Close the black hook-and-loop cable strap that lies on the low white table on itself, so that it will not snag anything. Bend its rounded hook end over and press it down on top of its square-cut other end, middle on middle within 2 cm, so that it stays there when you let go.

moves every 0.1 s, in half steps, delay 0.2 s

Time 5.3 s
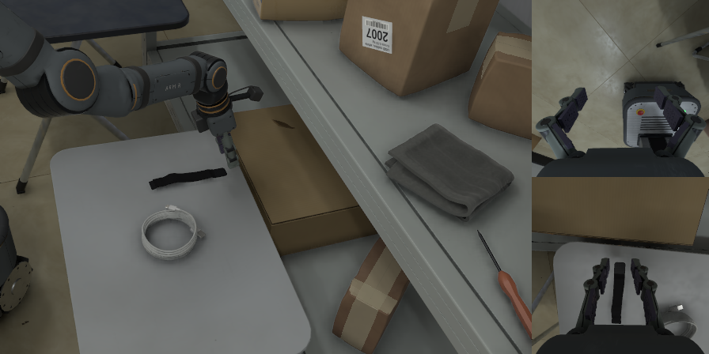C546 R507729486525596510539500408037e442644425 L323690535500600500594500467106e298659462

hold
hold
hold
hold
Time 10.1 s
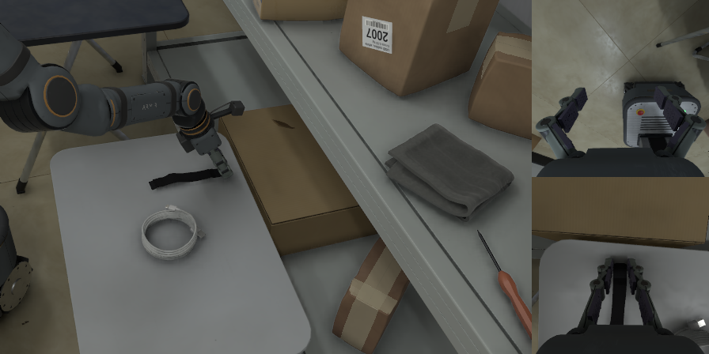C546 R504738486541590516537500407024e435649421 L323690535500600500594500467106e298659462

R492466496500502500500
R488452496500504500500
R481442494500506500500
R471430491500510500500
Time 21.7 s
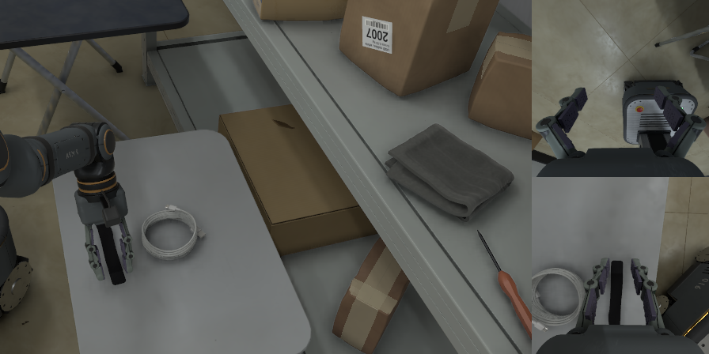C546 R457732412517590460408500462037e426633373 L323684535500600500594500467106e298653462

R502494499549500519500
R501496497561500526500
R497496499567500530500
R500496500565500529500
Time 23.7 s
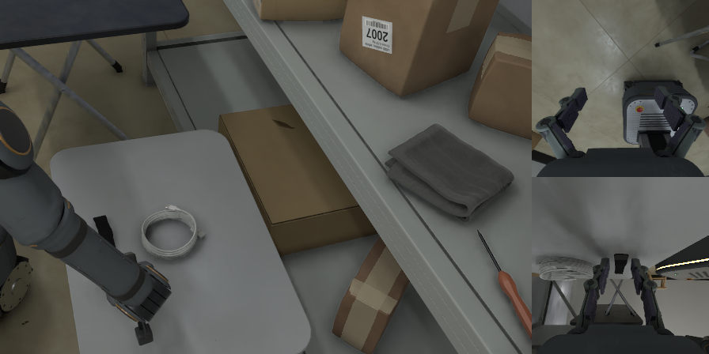C546 R460737411472571565408500461037e434627372 L323684535500600500594500467106e298653462

hold
hold
hold
hold
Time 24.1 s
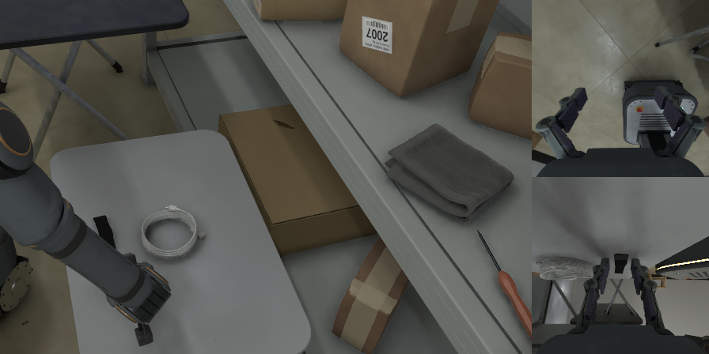C546 R460737411473571565408500461037e433628372 L323684535500600500594500467106e298653462

R498502501
R498506501
R498510501
R499510498
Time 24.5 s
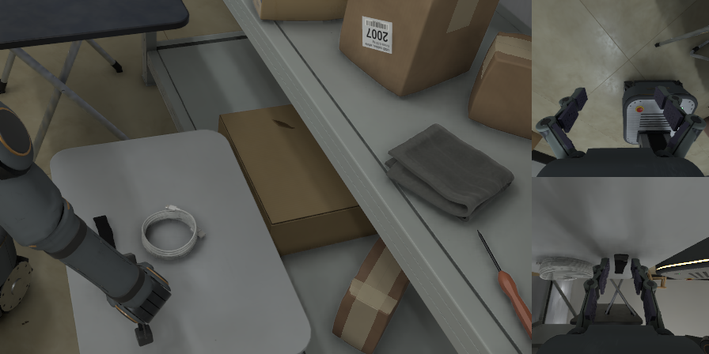C546 R460738411473571565408500461037e433628372 L323684535500600500594500467106e298653462

R499510498
R500498500
hold
hold
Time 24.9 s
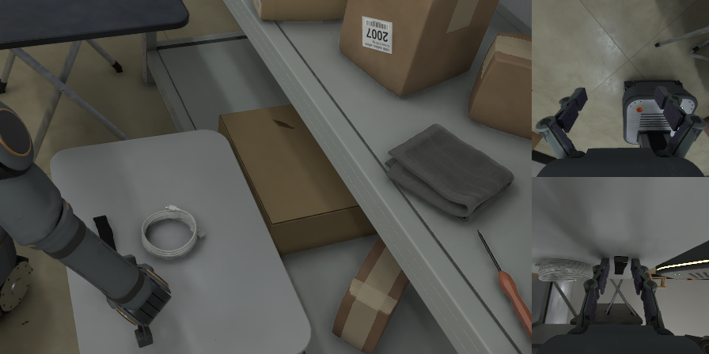C546 R460738411472570566408500461037e433629374 L323684535500600500594500467106e298653462

hold
hold
hold
R499498498500500500482
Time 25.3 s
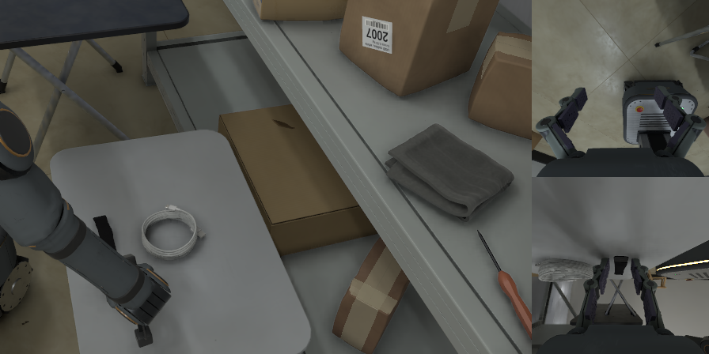C546 R460738411473571565408500461037e433629374 L323684535500600500594500467106e298653462

hold
R499500498
hold
hold
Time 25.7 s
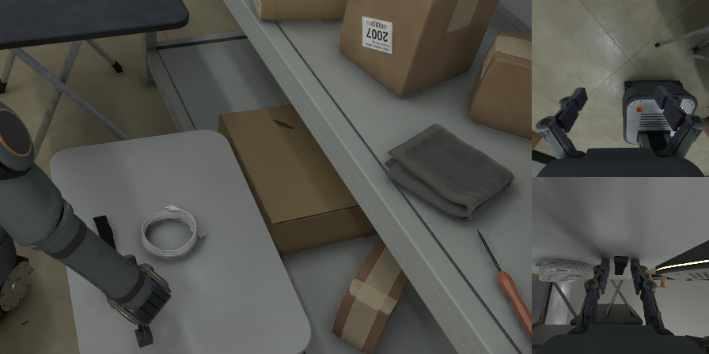C546 R460738411472571565408500461032e433629374 L323684535500600500594500467106e298653462

hold
hold
hold
hold
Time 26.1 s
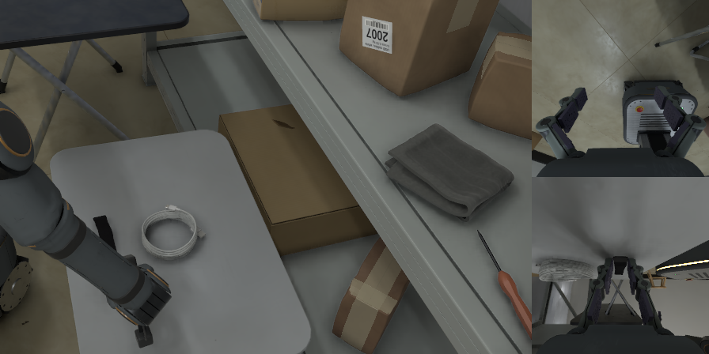C546 R460738411472571565408500461024e433629374 L323684535500600500594500467106e298653462

hold
R498496501495500497500
R499492503488500496500
R498484507478500491500
R495476510468500486500
R491470516458500482500
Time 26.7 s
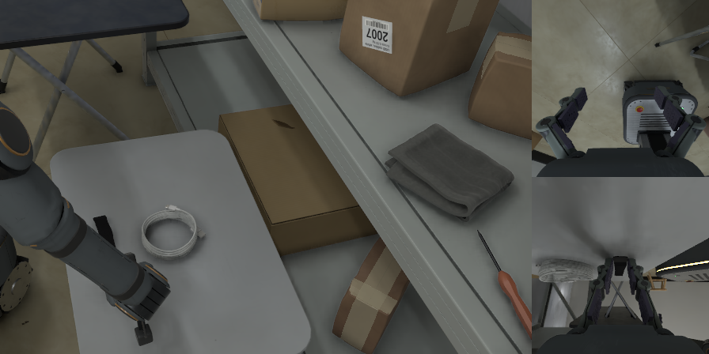C546 R460738411474573562408500461024e433627372 L323684535500600500594500467106e298653462

R487468517454500482500
R486466522454500482500
R487468523458500481500
R488470527463500483500
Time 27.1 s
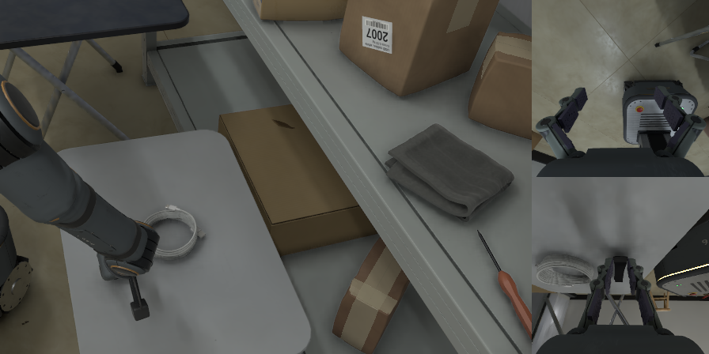C546 R459734413481588543408499461024e439614365 L323684535500600500594500467106e298653462

R488472527465500484500
R490474527465500484500
R488474527458500481500
R489470535445500474500
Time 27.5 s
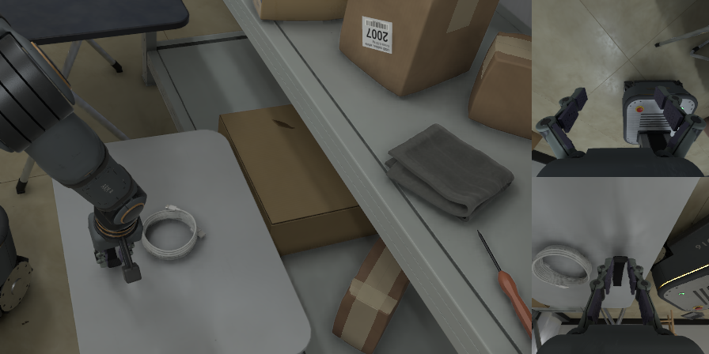C546 R457730417488597523408498460024e448604368 L323684535500600500594500467106e298653462

R490464546436500467500
R491464554431502464500
R486466564433502464500
R476470572439502470500
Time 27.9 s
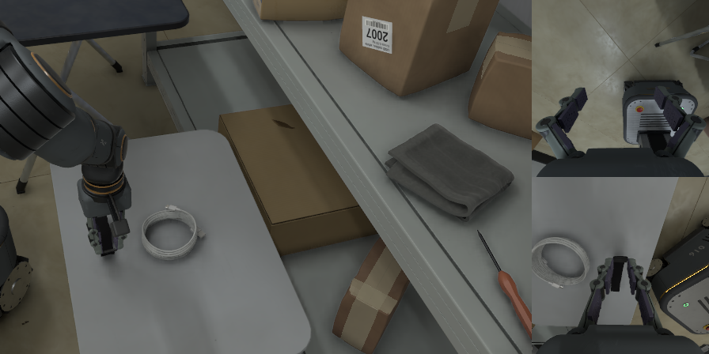C546 R454726422501600494409498460024e447608369 L323684535500600500594500467106e298653462

R466476575446502476500
R460482570456502483500
R462488562466500488500
R469492546477498493500
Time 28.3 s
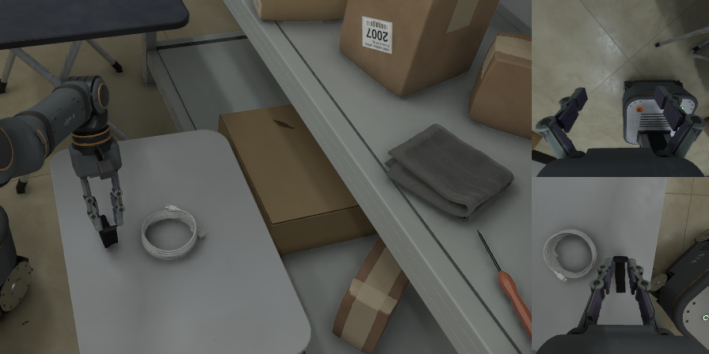C546 R453722431516593466408501460024e426637378 L323684535500600500594500467106e298653462

R479496530486498496500
R489498516
R494500506497500499500
hold
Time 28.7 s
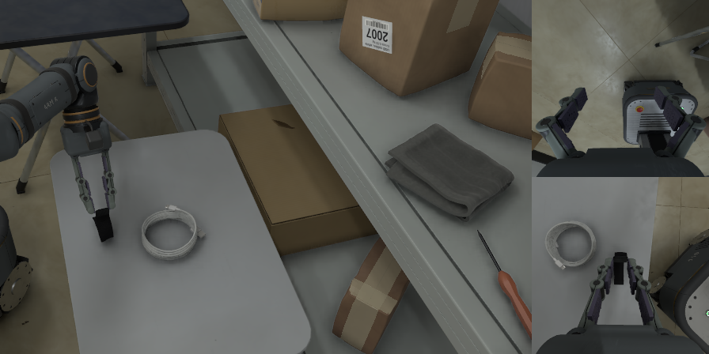C546 R448721439521585452408500460024e412649393 L323684535500600500594500467106e298653462

hold
R498498501
hold
hold
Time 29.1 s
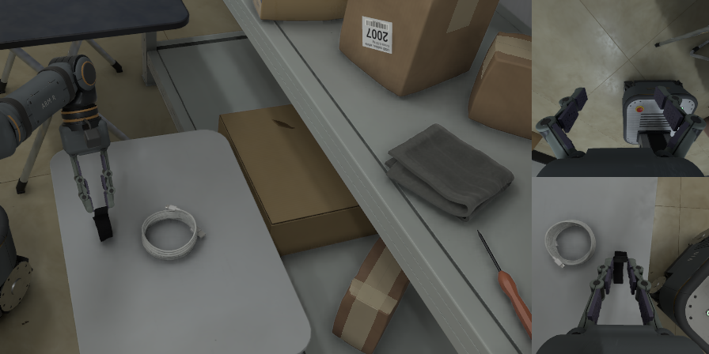C546 R447721440521585451408500460024e410649394 L323684535500600500594500467106e298653462

R499500504497500499500
R498504511
R494512525492502496500
R489520537488502496500
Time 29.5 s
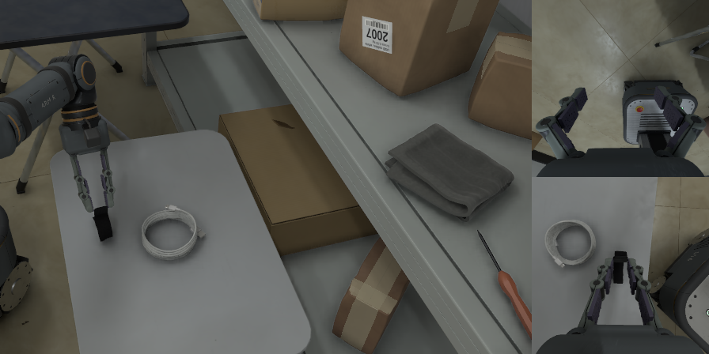C546 R447721441521584451408500460024e410650395 L323684535500600500594500467106e298653462

R486528545485502494500
R486536545483500493500
R487542536482500491500
R489548525482498491509
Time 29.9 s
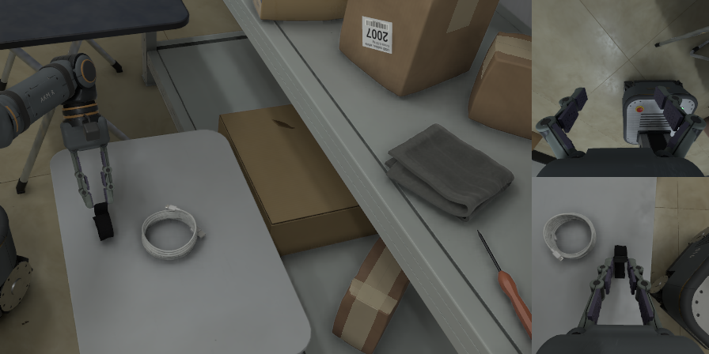C546 R446724446522580445408499462024e407652404 L323684535500600500594500467106e298653462

R492550515485498492500
R496550508485498492500
R497542505487500494500
R499532503
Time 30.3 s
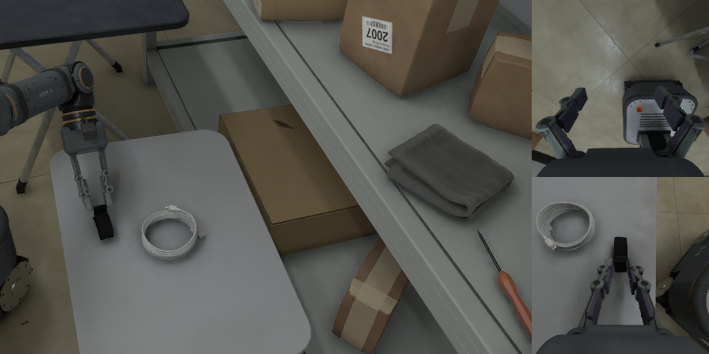C546 R445732450526573437408500461024e403654417 L323684535500600500594500467106e298653462

R497520503495500497500
R497510505
R496504508
R495502510
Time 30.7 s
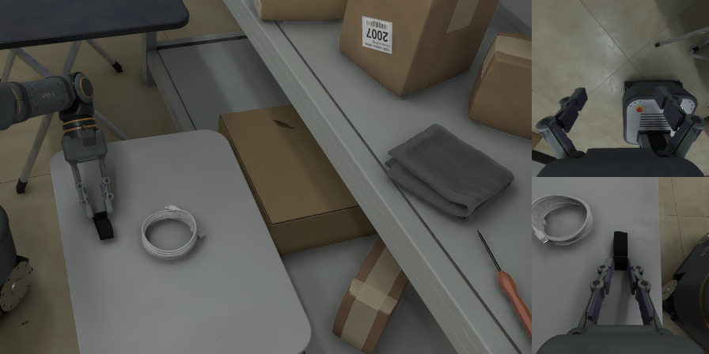C546 R444737451528569433408500461024e404653425 L323684535500600500594500467106e298653462

hold
hold
hold
R499500503
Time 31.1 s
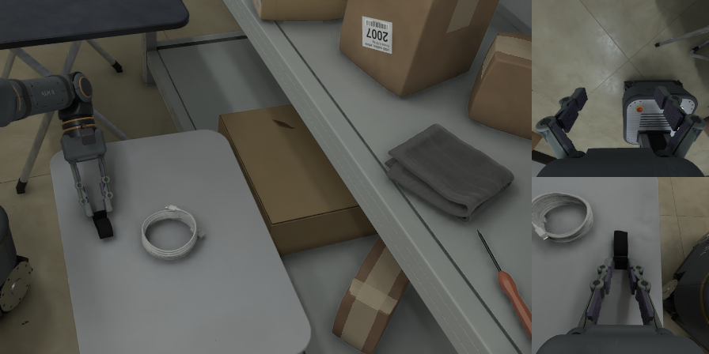C546 R444738452528568433408500461024e404653428 L323684535500600500594500467106e298653462

hold
hold
hold
hold
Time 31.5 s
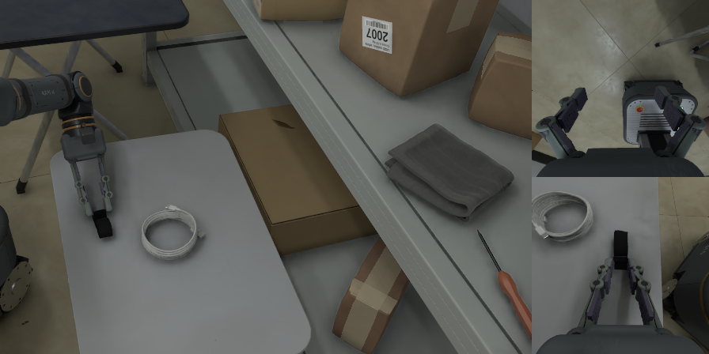C546 R444738452528568433408500461024e404653428 L323684535500600500594500467106e298653462

hold
R498498501497500499500
R498498501492500496500
R497498503487500494500
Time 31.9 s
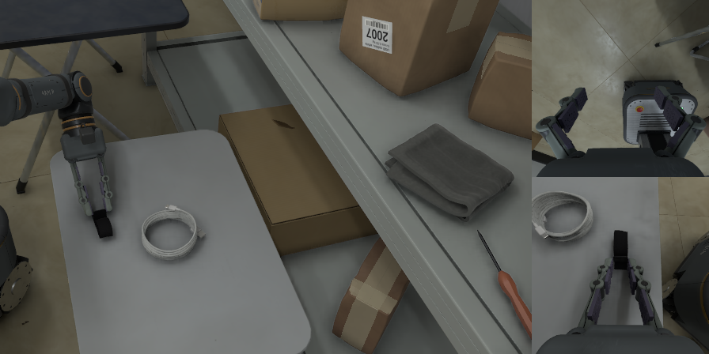C546 R444738452528569433408500461024e404653428 L323684535500600500594500467106e298653462

R496500506485500492500
R496502508487498494500
R496504508490498495500
R498504507
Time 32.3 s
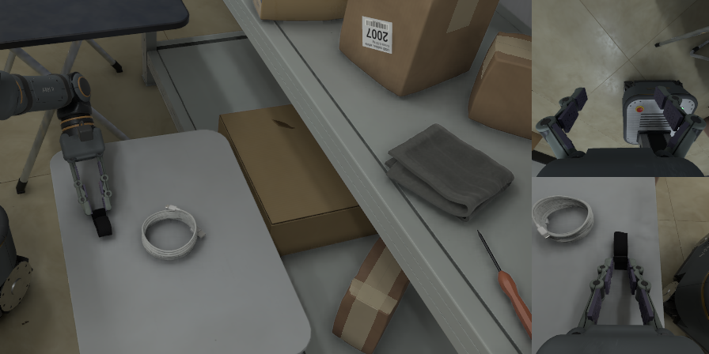C546 R443738453530563428408500461024e404652433 L323684535500600500594500467106e298653462

R496506508497500499500
R495504510
R494504513
hold
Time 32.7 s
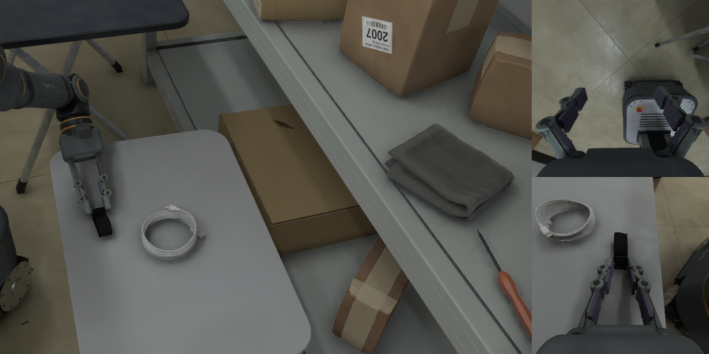C546 R443738453532558425408500460024e405650439 L323684535500600500594500467106e298653462

hold
hold
hold
R497504510
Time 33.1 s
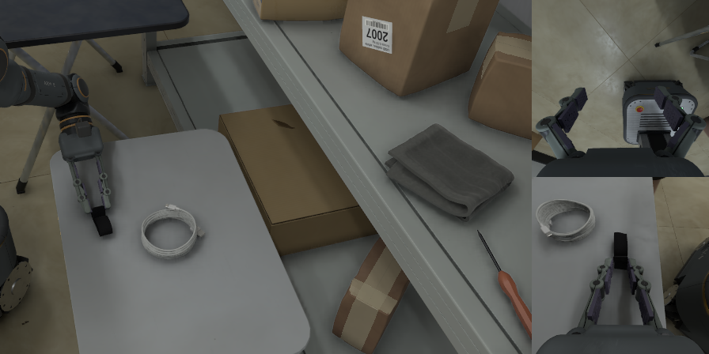C546 R443738454532558425408500460024e405649442 L323684535500600500594500467106e298653462

R495504510
R494504513
R492504515504500501513
R493504517
R496502512
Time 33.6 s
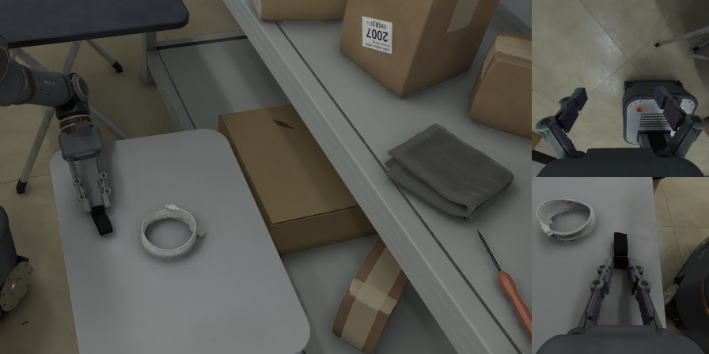C546 R442738455532558425408500460024e405649443 L323684535500600500594500467106e298653462

R495500510
R496500506505502503500
R497492503515502506500
R499484498525502511500
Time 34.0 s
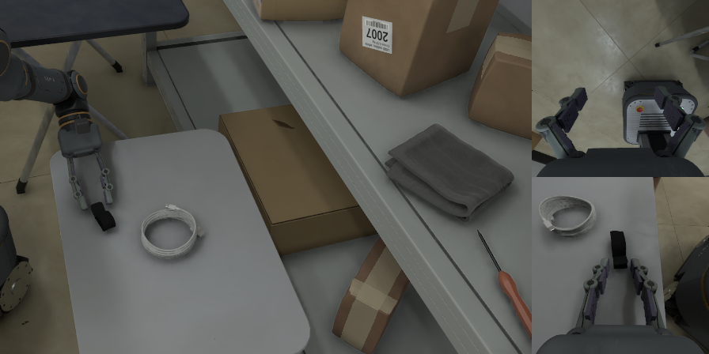C546 R442739457532558426408500460037e405648445 L323684535500600500594500467106e298653462

R502476493534500514500
R506472485549500519500
R507472483561500526500
R508472480567500528500
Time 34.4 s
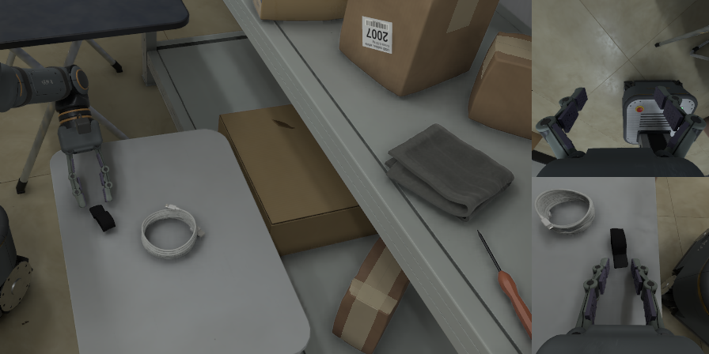C546 R441737457529567432408500461037e403652434 L323684535500600500594500467106e298653462

R507476483564498527500
R504480486549498521500
hold
hold
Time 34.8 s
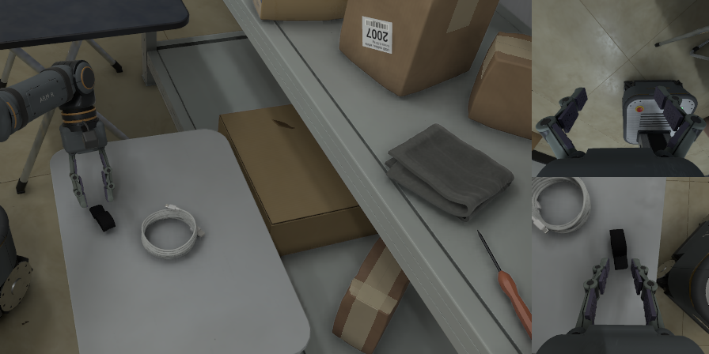C546 R443734455518589458408500462037e405653408 L323684535500600500594500467106e298653462

R497496499505500503500
hold
hold
R502498499503500501489
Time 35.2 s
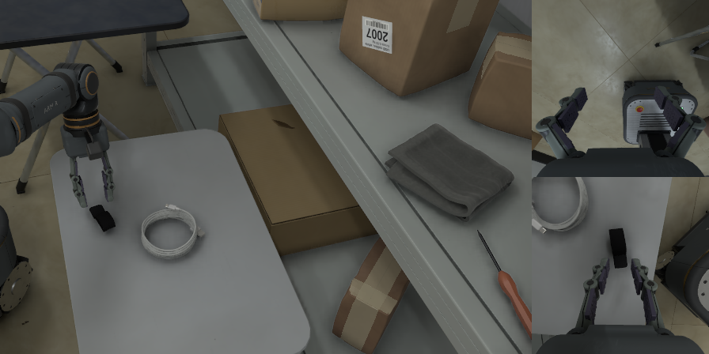C546 R443732454513594470408500461037e409651399 L323684535500600500594500467106e298653462

R502502499510498505500
R501508497520494510473
R501514496532492514500
R501516497540492518471
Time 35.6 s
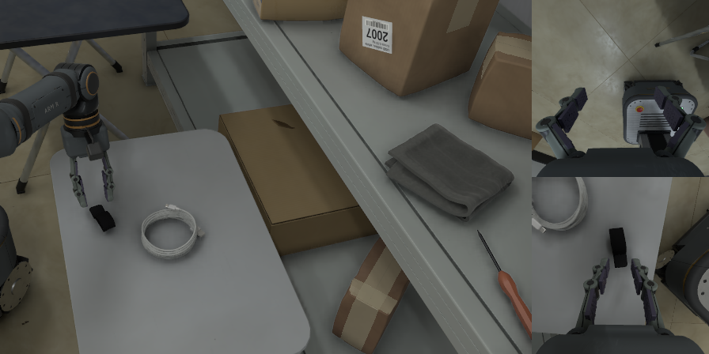C546 R443732454512595472408500461037e409651398 L323684535500600500594500467106e298653462

R501514497540492518500
R501512497535492516500
R501508497525496511500
hold
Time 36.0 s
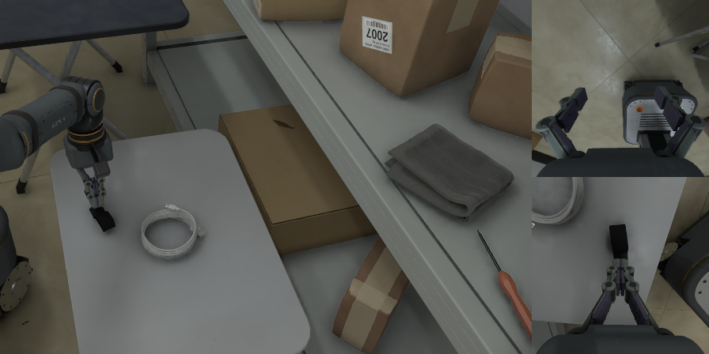C546 R443735453505599490410500457000e415646389 L323684535500600500594500467106e298653462

hold
hold
R500498500
hold
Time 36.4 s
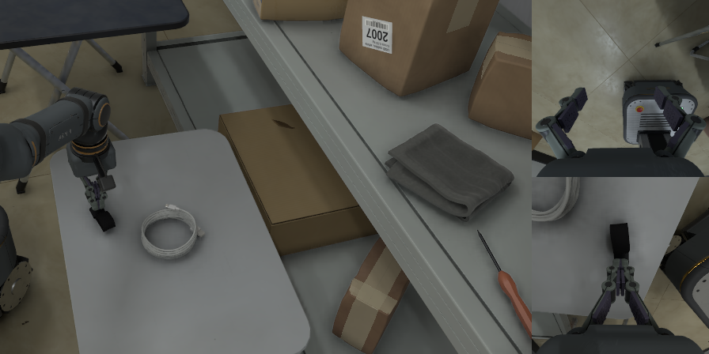C546 R443736453500600500411500455000e419643384 L323684535500600500594500467106e298653462

hold
R500504500
R500510500500498500500
R500514500
R500516500
R499516498
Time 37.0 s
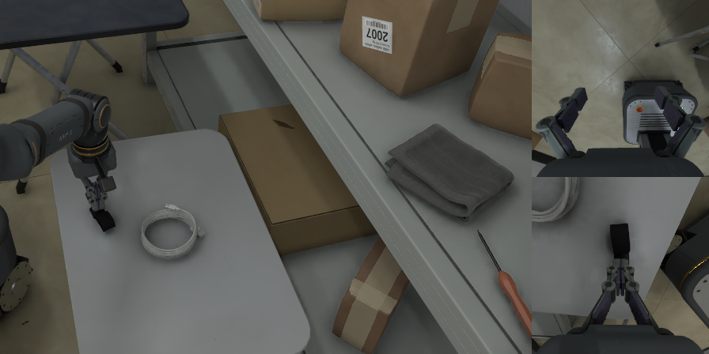C546 R444737453500600500411500455000e419643385 L323684535500600500594500467106e298653462

R499516498
R500520500
R500524500
R500526500
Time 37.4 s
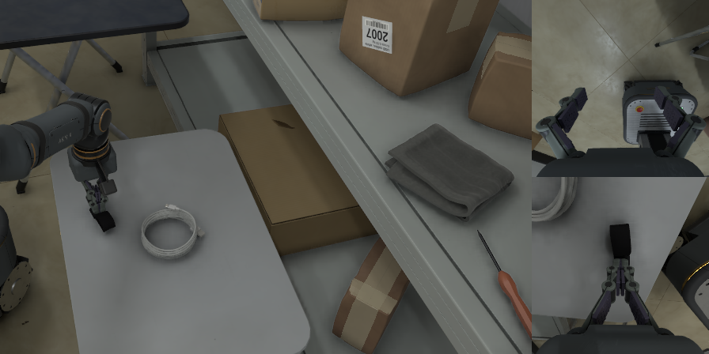C546 R444739453500600500411500454000e418644386 L323684535500600500594500467106e298653462

R499526498
R499528498
hold
hold
hold
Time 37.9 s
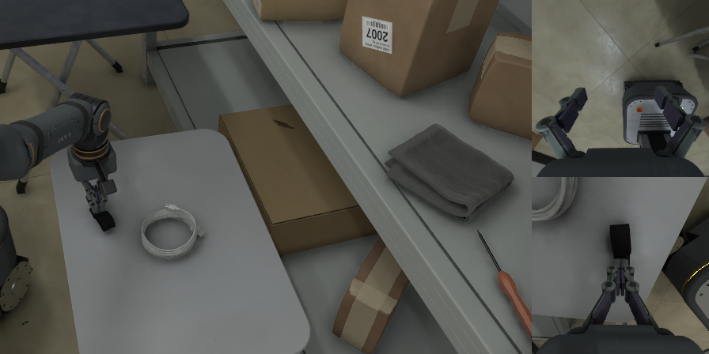C546 R443739453500600500411500454000e418644386 L323684534500600500594500467106e298653462

R500498500
R499490498
R499472498
R497450499500502500510
R499430498500500500510
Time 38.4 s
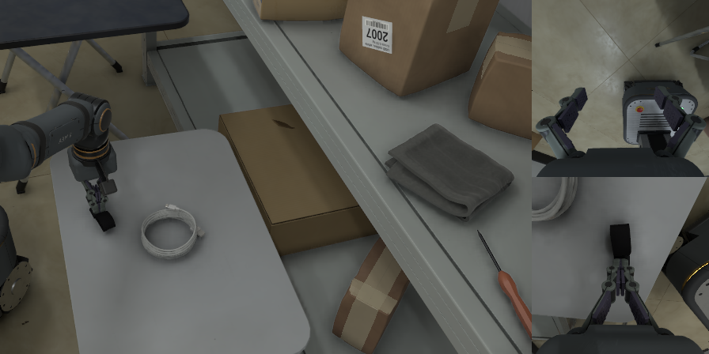C546 R444738453500600500411500454000e418644386 L323684535500600500594500467106e298653462

R498424501500500500540
R500426500
R498432501500500500540
R497446499500500500540
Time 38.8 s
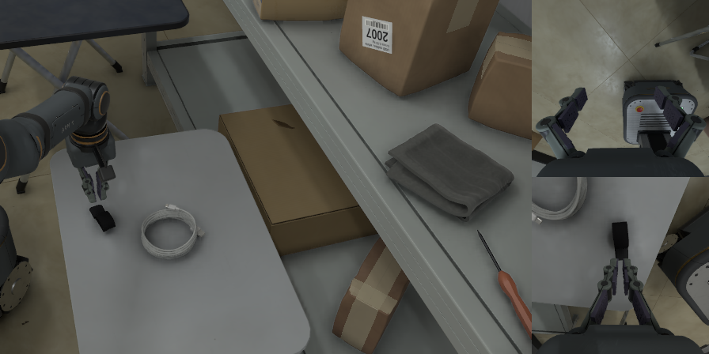C546 R444728453500600500411500455013e422641382 L323684535500600500594500467106e298653462

R497460499
R499476498
hold
R500494500
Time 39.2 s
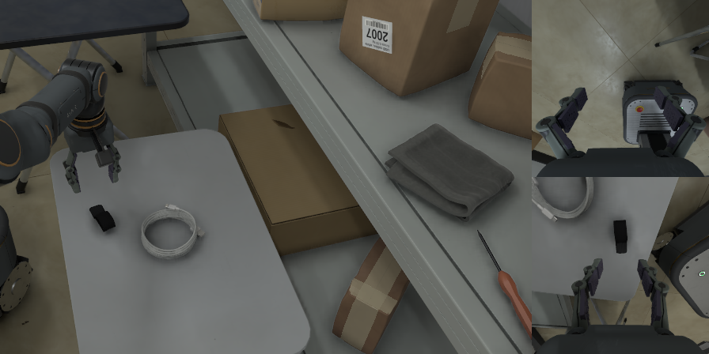C546 R443720453500600500411500455060e428636378 L323684535500600500594500467106e298653462

hold
hold
hold
hold
